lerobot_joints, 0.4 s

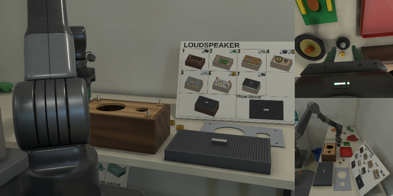R joints -33 49 72 0 58 33, 578 261 73, 0 0 -100, 0 -100 0, 51. Torso joints 411. Base. Camera -392 -328 381, 91 32 -26, 32 -95 -1
{"j1.pos": -33.2, "j2.pos": 49.3, "j3.pos": 72.5, "j4.pos": 0.0, "j5.pos": 57.9, "j6.pos": 33.4, "grip.pos": 47, "t1.pos": 411.4, "forward.pos": 0.0, "left.pos": 0.0, "turn_left.pos": 0.0}

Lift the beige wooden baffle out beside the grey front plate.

{"j1.pos": -30.4, "j2.pos": 39.8, "j3.pos": 76.4, "j4.pos": 0.1, "j5.pos": 63.6, "j6.pos": 30.7, "grip.pos": 47, "t1.pos": 411.3, "forward.pos": 0.1, "left.pos": 0.1, "turn_left.pos": 0.0}
